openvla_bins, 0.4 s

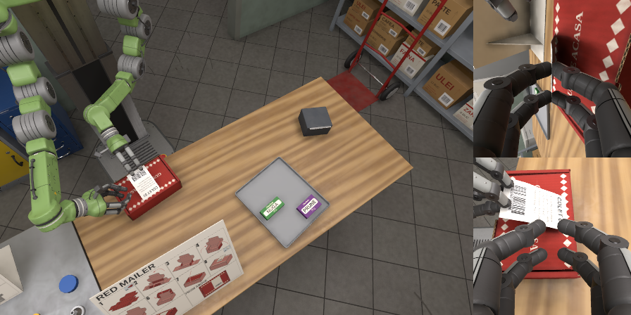R -405 139 1056, 57 -12 82, 63 70 -34, 11, tips 18 -14 146, 18 14 147, -18 14 147, -18 -14 147. L -387 48 1123, 56 82 7, -30 12 94, 0, tips 18 5 146, 18 -6 146, -18 -6 147, -18 6 146. Base. Camera 2009, 4 -47 -88

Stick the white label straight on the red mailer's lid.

165 112 156 128 128 128 24 128 128 128 128 128 128 128 128 128 128 128 128 123 131 144 153 111 140 0 128 128 128 128 128 128 128 128 128 128 128 128 128 128 128
